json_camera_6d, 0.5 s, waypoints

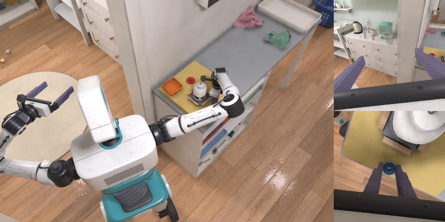R 280 -48 1606, 4 54 84, 45 -76 47, 31. L -481 -103 1203, 32 -61 73, 95 18 -27, 128. Base. Camera 1413, -4 -54 -84
{"right": {"position": [0.280, -0.048, 1.606], "rotation": [-0.890, -0.363, 0.277, 0.455, -0.756, 0.471], "gripper": 0.031}, "left": {"position": [-0.481, -0.103, 1.203], "rotation": [-0.035, -0.773, -0.633, 0.946, 0.178, -0.269], "gripper": 0.128}, "base": [0.000, 0.000, 0.000]}

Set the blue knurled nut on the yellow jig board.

{"right": {"position": [0.282, -0.032, 1.632], "rotation": [-0.764, -0.524, 0.375, 0.644, -0.652, 0.400], "gripper": 0.021}, "left": {"position": [-0.481, -0.103, 1.203], "rotation": [-0.035, -0.773, -0.633, 0.947, 0.178, -0.269], "gripper": 0.128}, "base": [0.000, 0.000, 0.000]}
